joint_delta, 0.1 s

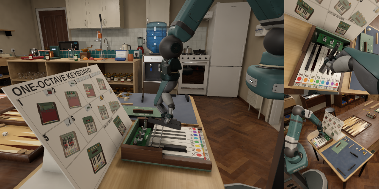R joints -37 36 111 33 51, 392 295 99, -59 15 -80, 77 -20 -60, 0, tips 46 60 110, 20 46 120, 6 40 64. Torso joints 635. Base. Camera 293 827 341, 37 -89 -28, -93 -38 -1

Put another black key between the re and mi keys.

R459522466513393500t497499501i500501500m500500501 B500500500
